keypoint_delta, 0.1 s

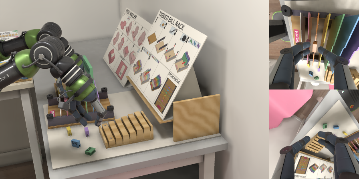R -150 523 966, 13 96 23, -87 0 49, 21, tips 0 -19 145, 12 18 146, -12 18 146. L -271 594 1326, -9 100 -5, 98 9 19, 20, tips 0 19 145, 12 -18 146, -12 -18 147. Base. Camera 691, -2 41 91, 100 5 0

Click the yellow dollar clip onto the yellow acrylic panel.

R500500500t500501500i500500500m500500500 L481493495531497509522506507t500501501i500500500m500501500 B500500500
